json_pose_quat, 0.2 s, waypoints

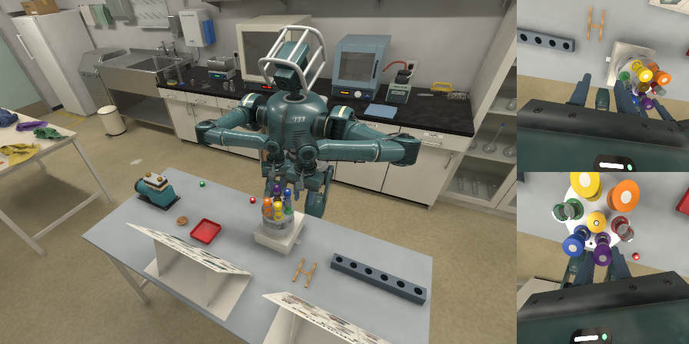R 340 57 249, 1 0 -100, 51 -86 1, 30. L 421 204 316, 0 0 -100, -4 -100 0, 41. Base. Camera 1011 416 943, -65 -43 -63, -49 87 -8
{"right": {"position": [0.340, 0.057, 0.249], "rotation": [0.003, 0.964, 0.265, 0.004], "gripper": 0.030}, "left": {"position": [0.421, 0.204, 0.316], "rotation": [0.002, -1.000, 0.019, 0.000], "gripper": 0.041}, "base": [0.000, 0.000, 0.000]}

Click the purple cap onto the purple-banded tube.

{"right": {"position": [0.340, 0.056, 0.236], "rotation": [0.003, 0.965, 0.262, 0.005], "gripper": 0.001}, "left": {"rotation": [0.003, -1.000, 0.027, 0.000]}}
